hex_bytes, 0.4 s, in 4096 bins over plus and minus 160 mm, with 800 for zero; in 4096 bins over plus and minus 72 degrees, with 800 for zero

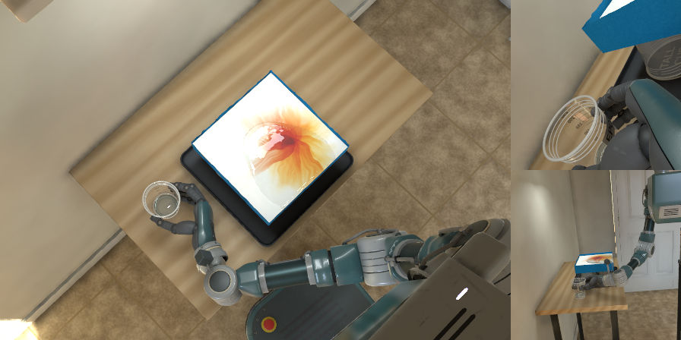R -181 1163 198, -88 26 40, 44 11 89, 61, tips 16 8 125, 21 83 126, 4 83 126, -13 82 121, -27 80 109. Base. Camera 1224, 1 97 23, 100 -1 0

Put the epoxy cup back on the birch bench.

8227FA7F980080080054A80C76D80280485480180084780680082A80180181C800800800800
